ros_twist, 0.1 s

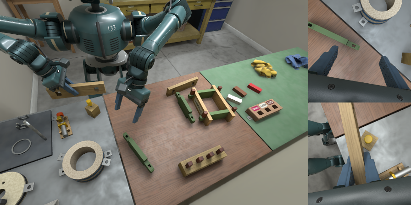R 391 -130 153, 1 42 -91, 100 -1 0, 17. L 569 67 181, 27 -32 -91, -78 -63 -1, 80. Base. Camera 883 55 634, -59 22 -78, 25 97 8

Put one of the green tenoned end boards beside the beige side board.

right_twist: {linear: {x: 0.000, y: 0.000, z: 0.000}, angular: {x: 0.00, y: 0.00, z: 0.00}}
right_gripper: {position: 0.000}
left_twist: {linear: {x: 0.080, y: 0.006, z: -0.065}, angular: {x: -0.14, y: -0.19, z: 1.51}}
left_gripper: {position: 0.080}
cmd_vel: {linear: {x: 0.000, y: 0.000}, angular: {z: 0.00}}
